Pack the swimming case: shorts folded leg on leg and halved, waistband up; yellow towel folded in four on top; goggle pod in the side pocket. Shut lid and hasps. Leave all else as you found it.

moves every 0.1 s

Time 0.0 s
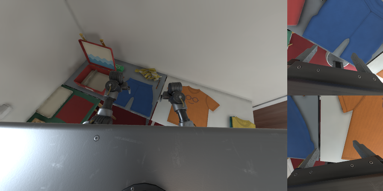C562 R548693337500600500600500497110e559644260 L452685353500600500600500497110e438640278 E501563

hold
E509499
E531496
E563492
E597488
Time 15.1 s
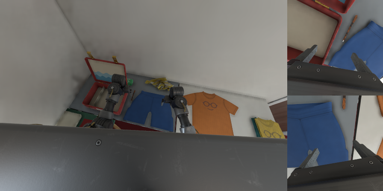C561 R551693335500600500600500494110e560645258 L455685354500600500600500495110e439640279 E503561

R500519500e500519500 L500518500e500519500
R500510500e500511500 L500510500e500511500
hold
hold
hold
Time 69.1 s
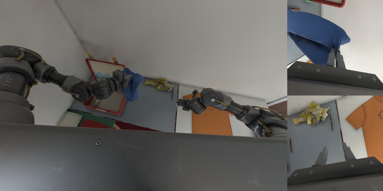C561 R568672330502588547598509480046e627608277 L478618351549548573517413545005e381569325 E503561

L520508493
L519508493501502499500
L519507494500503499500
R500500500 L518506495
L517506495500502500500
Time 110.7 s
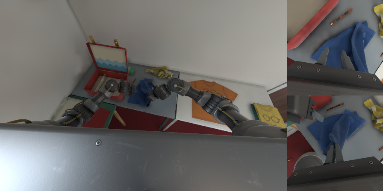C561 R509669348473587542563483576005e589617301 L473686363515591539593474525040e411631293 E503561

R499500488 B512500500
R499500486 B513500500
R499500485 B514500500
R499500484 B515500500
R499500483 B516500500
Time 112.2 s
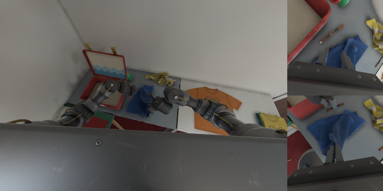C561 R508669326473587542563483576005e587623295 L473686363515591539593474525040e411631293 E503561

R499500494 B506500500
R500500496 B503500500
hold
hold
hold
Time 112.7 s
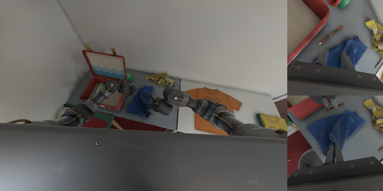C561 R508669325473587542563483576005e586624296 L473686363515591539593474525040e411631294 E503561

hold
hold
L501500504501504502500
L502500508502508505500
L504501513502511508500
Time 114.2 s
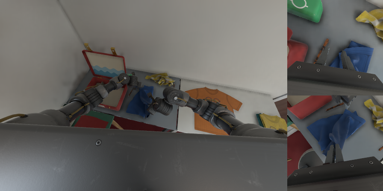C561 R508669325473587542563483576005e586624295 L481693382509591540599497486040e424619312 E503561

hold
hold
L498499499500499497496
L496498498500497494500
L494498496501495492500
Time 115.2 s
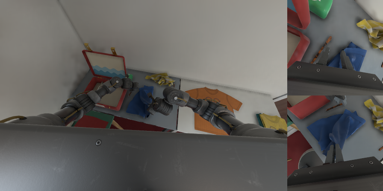C561 R508669325473587542563483576005e586624295 L477691379524587544597474500036e413623305 E503561

L496499495501492486500
L496499495501491486500
L497500494500491485500
L499500494498491485500
L500501494496492484500
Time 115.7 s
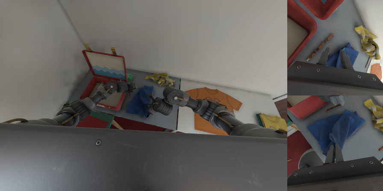C561 R508669325473587542563483576005e586624295 L476691376537580547586451515036e407628296 E503561

L501502494495492483500
L501503494494492483500
L503503494494492483500e497505489
L504503494495493484500
L504509492494493484500
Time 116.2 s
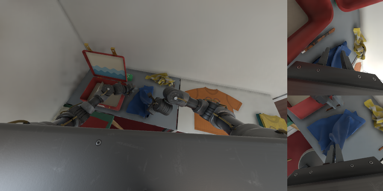C561 R508669325473587542563483576005e586624296 L478692374552572546567432530036e405631291 E503561

L503507496495493484500
L504508496495493485500
L509510499497496488500
L515511502499498492500
L520508505
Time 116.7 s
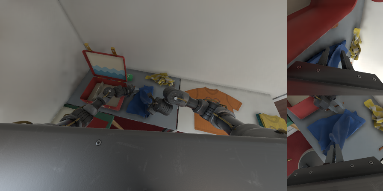C561 R508669325473587542563483576005e587624296 L483695373559566546552425540036e410634288 E503561

L523505506
L521501505
L518499502
L511499501
hold
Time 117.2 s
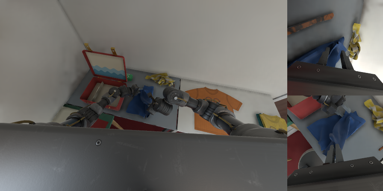C561 R508669325473587542563483576005e586624296 L491696375561564547551423539036e417634290 E503561

L501500500
hold
hold
hold
L502500500
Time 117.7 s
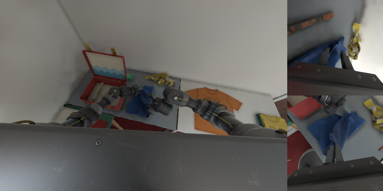C561 R508669325473587542563483576005e586624295 L491696375561564547551423539036e417634290 E503561

L503500501
L504500501
L504500501
L503500500
hold
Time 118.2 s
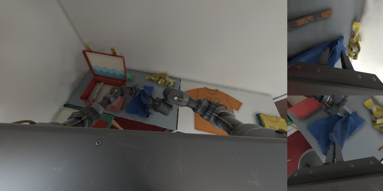C561 R508669325473587542563483576005e586624295 L493696375561564547551423539036e419634291 E503561

hold
L500500500
L500500500500500500464
hold
hold
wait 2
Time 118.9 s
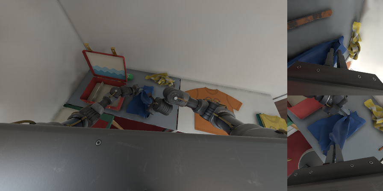C561 R508669325473587542563483576005e586624295 L493696375561564547551423539005e419634291 E503561

hold
hold
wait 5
R500498499501500501500 L503496502
R500497499e506496503 L506492503
R501496498501500502500e509493505 L509489505500501500500
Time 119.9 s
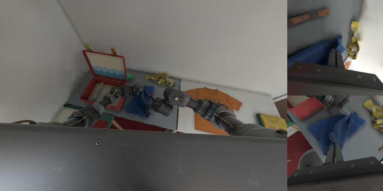C561 R508669325472586543563483575005e587623295 L494694376561564547551423539002e419634291 E503561

R502495498502500502500e510493505 L511488505
R502495497502500502500e512495501 L512487506500501500500
R502494498502500503500e513495499 L514486506500501500500
R502493497502499503500e515497495 L516486506500502500500
R503493496503499503500e516500491 L518487505
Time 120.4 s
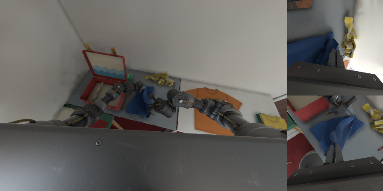C561 R509666323468583546564483575005e593621296 L501688379562564545552423538002e423632295 E503561

R504493496503500503500e516501489 L518488505500502500500
R505493496502500503500e516502489 L519490504
R504493496502500503500e515501490 L520490504500502500500
R505493496502500503500 L521491503
R506493495 L522491503500502500500
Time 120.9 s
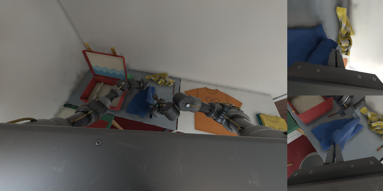C561 R511663322465580549565483574005e601621291 L511683381563564543553423536002e429630299 E503561

R507493495501499502500 L521492503
R506493496502499502500 L521494502500501500500
R507495496 L520495502500501500500
R506494495501500502500 L520495501
R506495495501500502500 L517497501500501500500
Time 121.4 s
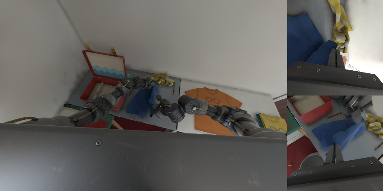C561 R514660320462578550565483575005e606620286 L521680381564564541554423535002e437628303 E503561

R505496496 L515498500e510495506
R505496496501500501500 L512499500501501500500
L508499501
hold
hold
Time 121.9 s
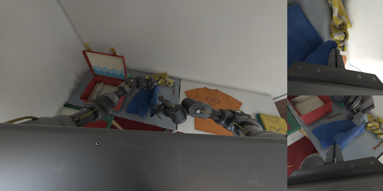C561 R516659319461576552565483574005e610621281 L525680381565564541554423534002e440626304 E503561

hold
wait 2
R497501499 L498500502
R493501500499500501500 L496500502500499501500
R490502501498500501500 L495500502
R489503501498501501500 L495501502
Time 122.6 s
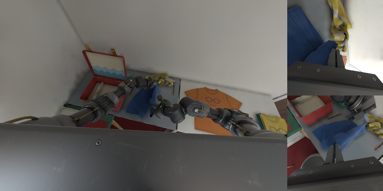C561 R513659320461577551565484574005e608622283 L524679381564565541555424535002e440626304 E503561

R488504502498501501500 L494502502
R487505502498501501500e486499513 L494502501500500501500
R486505503497501501500e485500514 L493501501
R485506504e484502510 L493502502499500501500
R484508504497501501500 L492503502
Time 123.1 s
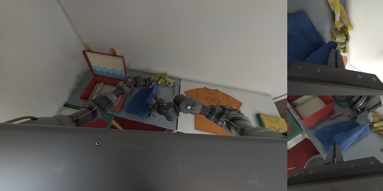C561 R507661322461578549567487573005e601622288 L521680382564566540556425535002e438626305 E503561

R484508504498502501500 L492503501
R483509505498502501500 L491503501500500501500
R482510505498502501500 L492503501
R481511506497502501500 L492504502499500502500
R480512506498502501500 L491505502
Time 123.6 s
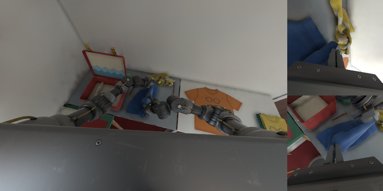C561 R498666324461579547570492571005e593626289 L517682383562567539557426536002e436626305 E503561

R480515507498503501500 L489506502499501502500
R479518507498503501500 L489507502499501502500
R478520507498503501500 L489507502499501502500
R478521506498502501500 L489509502498501502500
R479521506498502501500 L489510502498501502500
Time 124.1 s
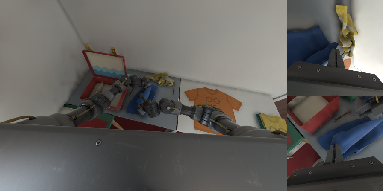C561 R488676328462580546573495568004e584628291 L512686384561570537560429537002e435625307 E503561

R481521506498503501500e482500507 L491510502499501502500
R482521506498503502500 L492510501499501502500
R484520505 L493509501499501502500
R486519504499502501500 L493509501499501502500
R487519503 L495508501
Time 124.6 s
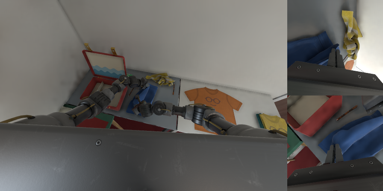C561 R479686331463581546576498565004e575628293 L508691384559573535563431537002e435623309 E503561

R489518503 L495508501500501501500
R489517503500501501500 L495508501499501501500
R490516503500502501500 L495508500
R491515502 L496508500499500501500
R493514502499501500500 L497507500500500501500
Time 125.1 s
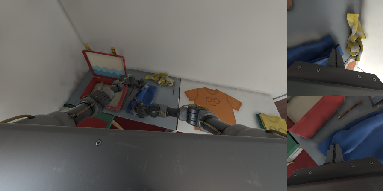C561 R474695332463581546577499563004e568630292 L506695385559574533564432537002e436622310 E503561

R494513502499501500500 L498506501500500501500
R495512501 L498506500
R495510501500501501500e492499501 L498505500500501501500
R497506501 L499503500
hold
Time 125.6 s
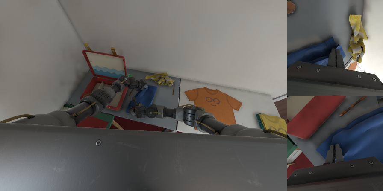C561 R472700333463581546578500562004e564630292 L505697385558574533565433536002e438620311 E503561

hold
hold
R498501500 L499501500
R496502500 L497501500
R495502500 L496501501
R495501500 L495502501
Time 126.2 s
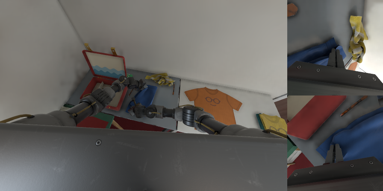C561 R471700333463581546578500562005e563630292 L504698385558574533565433536002e437620311 E503561

R495501500 L496502501
R495501500 L496502501
R497501499
L499500500
hold
hold
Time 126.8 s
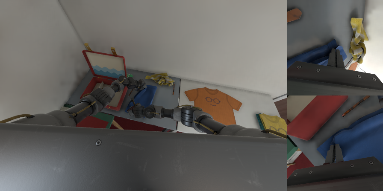C561 R469701333463581546578500562005e561630292 L503698385558574533565433536002e437620312 E503561

hold
R499500500500500500539 L500500500500500500522
R497500499
R496500498 L499499500
R495500498
R495500498 L498499499
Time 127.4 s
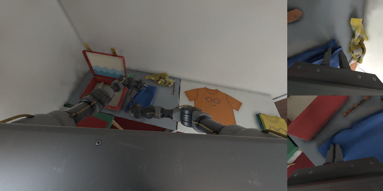C561 R468701332463581546578500562005e560630292 L502698386558574533565433536024e437620312 E503561

R496499497 L497500499
R497499496 L495499499
R498498496 L495498499
R499495495 L491495499
R500492495 L487492498
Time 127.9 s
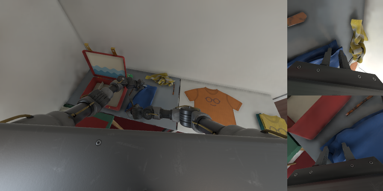C561 R467700331463581546578500562044e559631291 L500697385558574533565433536024e434621311 E503561

R500490495 L484489498
R500489496 L483488497
R501489496 L484489498
R502491497 L486490498
L491494499
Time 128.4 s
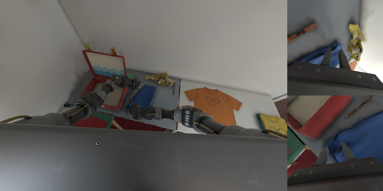C561 R467695329463581546578500562044e562631291 L492692384558574533565433536024e424624308 E503561

hold
R500499500
R500499500 L500500500
hold
R503498500500500499510 L498498499500500501530
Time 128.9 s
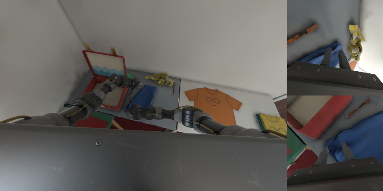C561 R467694328463581546578500562044e562631291 L491691384558574533565433536024e423624307 E503561

R507495500500499499500 L494497497502502504500e490500499
R511491500500498499500 L491495495503503506500
R512489500500497499500e515497504 L490493495504504507500
R515488500500497499500 L489493494504504507500
R517487500500496499500 L488492494505505508500
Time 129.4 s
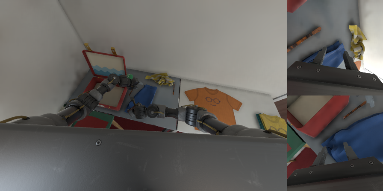C561 R472690328463581545576499565054e567630292 L487689382553578534572438530054e417624306 E503561

R519488500500496498500 L486492493505505509500
R520487500500496498500 L486491493506506511500
R522488500500496498500 L485492492506506511500
R524488500500496498500 L486491491507506511500
R524490500500496498500e521495500 L486492491507506512500
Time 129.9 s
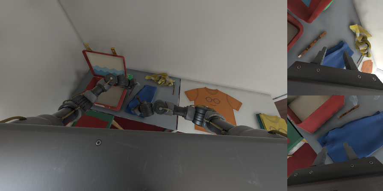C561 R482684328462582542571496570054e578629291 L480684378542582538585449516054e409624304 E503561

R525492500501496497500 L487492490507507512500
R527493500501496497500 L487493490506508512500
R528494500500496497500 L487494490505511512500
R528495500500496497500 L488493491505513513500
R528496500501497496500 L489493491504515512500
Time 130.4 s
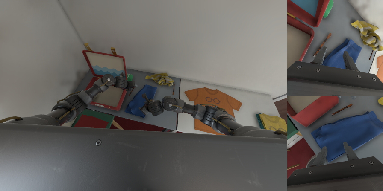C561 R496680328463584541566493575054e588627290 L474681373531586541595467497054e403622303 E503561

R529497500501497496500 L489494490503516512500
R528497499501497496500 L489495490503515512500
R527497500501497497500e520490501 L490496491503514512500
R526497500501497497500 L492495491503514511500e493490508
R526498500500497497500 L493496492503514510500
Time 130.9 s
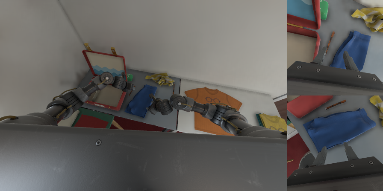C561 R509678328466585540561487578054e599622290 L469678369523589539595488471054e399617306 E503561

R525498500500498497500 L493497492502513510500
R523499500500498497500 L494497492502512509500
R521499499501498497500 L495497493502511508500
R519500500501498498500 L496498494502510507500
R517500500500498498500 L496499495502508506500
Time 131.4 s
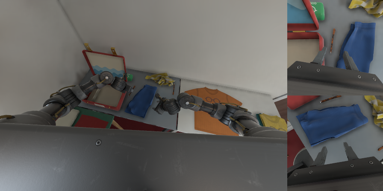C561 R520678328469586540558484580054e607619288 L466677365518590539588503452054e397614308 E503561

R512500500 L497499496501506505500
R506499500
hold
L500500500
hold
L501500500
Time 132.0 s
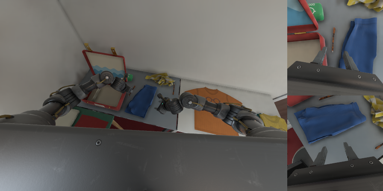C561 R524678328469587539557483581054e610617287 L465677364516591539585507448054e397614309 E503561

R497500503500499500500 L503500499500504500500
R495500506 L506500497500507501500
R492500509500498499500 L508500497500510502500
R491500510499498499500 L509500496500511502500
R491501512499497499500 L509500497500512502500
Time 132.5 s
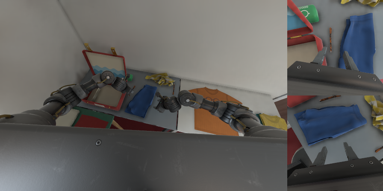C561 R521678331469587538555483582054e607617290 L468677363519591537578509438054e398613310 E503561

R491501512499497499500 L510501496499514502500
R490501512499497499500 L511501496499515503500
R490501512498497499500 L511502495499516503500
R490502513498497499500 L511502495500516503500
R490502513499497499500 L510503496499517503500
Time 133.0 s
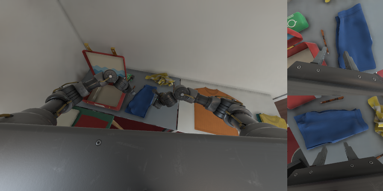C561 R516679337469589534550485585054e600616296 L473678361523592530559511420054e400612313 E503561

R489503513499497499500 L511503496499518503500
R490503512499497499500 L511504496499519503500
R491503512498496499500 L510505496500519503500
R492504511498496499500 L509505496499519503500
R491505510498496499500 L509506496499520504500
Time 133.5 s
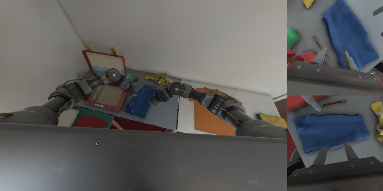C561 R512680343468590530544486589054e594615302 L478680359526594521530513406054e405609316 E503561

R492506509499496499500 L509505497499521504500
R493506508499496499500 L507507497499521504500
R495506507498496499500 L506507497499520503500
R495506506498496499500 L505508498499521503500
R496507505498496499500 L504508498499520503500
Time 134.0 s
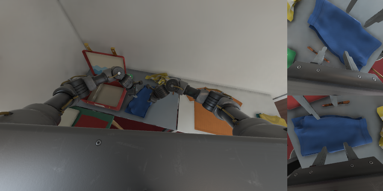C561 R508683347468591525538488592054e588614305 L481683358526596510495512401054e411606321 E503561

R497508504499497499500 L503508499500520504500
R498508503498497499500e494497505 L502508499500519504500
R499509501497497500500e495498504 L501510499498514503500
R500511500496498501500e496499502 L500512500496508502500
R500516499496500501500 L500516500495503502500
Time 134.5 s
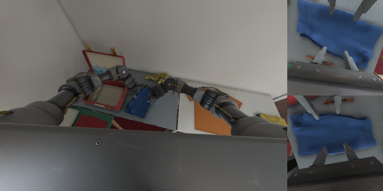C561 R507688349467592519533492594054e585613307 L482688357523597501467508406054e418604324 E503561

R500518499495500502500 L500517500495501502500
R500519499495500502500 L500518499495500502500
R500518500496500502500 L500518500496500502500
R500516500497500501500 L500516500
R500514500 L500514500499500501500
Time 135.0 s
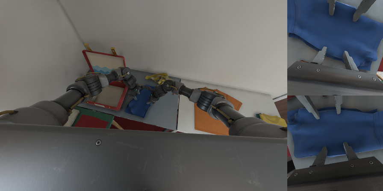C561 R507697348465593513533500594054e581615306 L483697357520598493466500406054e427605324 E503561

R500511500 L499512500
R500510500 L500511500
R501509500 L500510500
R500508500 L500509500
hold
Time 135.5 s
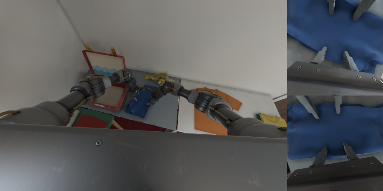C561 R507702349465593512533500594054e579617305 L482702357519598493466500406054e431607323 E503561

hold
hold
R500502500
hold
R500502500500500500490 L500501500500500500490
R500502500500500500490 L500501500500500500490
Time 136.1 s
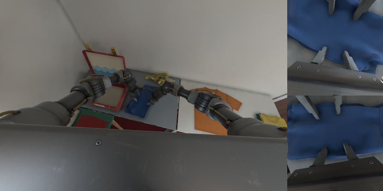C561 R507702349464593513533500594050e579617306 L482702358519598493466500406054e431607324 E503561

R500502499500500500490 L500501500500500500490
R501501499500500500492 L500501500500500500490
hold
hold
R500502500 L500501500
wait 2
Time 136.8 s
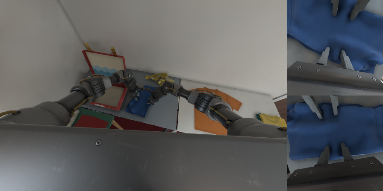C561 R507702349464593513533500594036e580617305 L482703357519598493466500406036e431607324 E503561

hold
R501502500500500499490 L500501500500500500490
R501502500500500499490 L500501500500500500490
R500502500499500500490 L500501500500499500490
R500502500499500500494 L500501500499499500490
L500501500499500500494
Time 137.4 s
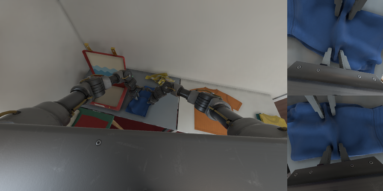C561 R507702349464593512533500594021e579617306 L482702358519598493467500406021e431607324 E503561

hold
hold
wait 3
R501502500500500500490 L500501500500500500490
R501502500500500500490 L500501500500500500490
R501502500500500500490 L500502500500500500492
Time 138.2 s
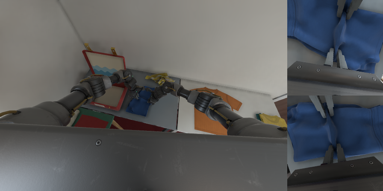C561 R507702349464593512533500594013e579617306 L483702358519598493466500406011e432607324 E503561

R501502500500500500494 L499502500500500500494
R501502500500500500494 L499502500500500500495
hold
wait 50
R501500500 L499500500
R501493500e499490501 L499493500e500490501
